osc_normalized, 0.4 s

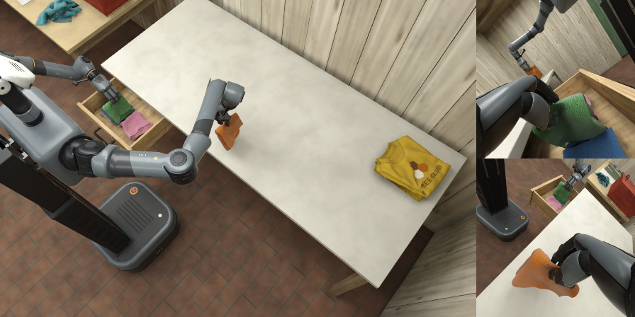R 567 -330 979, 1 -30 -95, -8 95 -30, 7, tips 17 37 122, 25 61 124, 6 60 124, -13 56 121. L 371 281 796, 1 -50 -87, -1 87 -50, 7, tips 17 -39 121, 25 -63 125, 6 -62 124, -14 -59 121. Base. Camera 57 -928 2230, 30 32 -90, 67 -75 -4

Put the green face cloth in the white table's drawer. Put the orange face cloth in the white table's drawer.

[0.000, 0.000, 0.000, 0.000, 0.000, 0.000, 1.00, 0.000, 0.000, 0.000, 0.000, 0.000, 0.000, 0.000, 0.000, 0.000, 0.000, 0.000, 0.000, -0.001, 0.052, -0.043, 0.063, 0.000, 0.001, 1.00, 0.000, 0.000, 0.000, 0.000, 0.000, 0.000, 0.000, 0.000, 0.000, 0.000, 0.000, 0.000, 0.000, 0.000, 0.000]
